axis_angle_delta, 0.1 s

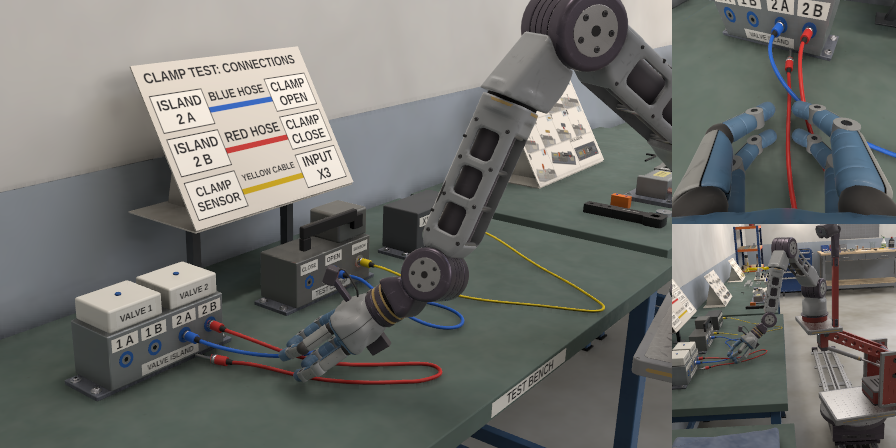R 806 437 36, 76 19 -62, 24 -97 -1, 18, tips 18 -17 147, 18 17 147, -18 17 147, -18 -17 147. Base. Camera 185 1427 620, 47 -83 -31, -87 -49 1

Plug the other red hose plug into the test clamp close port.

position: -0.7 1.4 -0.7; rotation: 0.01 -0.20 0.98 3.0; gripper: 1.8; index: 0.0 0.0 0.0; middle: 0.0 0.0 0.0; ring: 0.0 0.0 0.0
base: 0.0 0.0 0.0
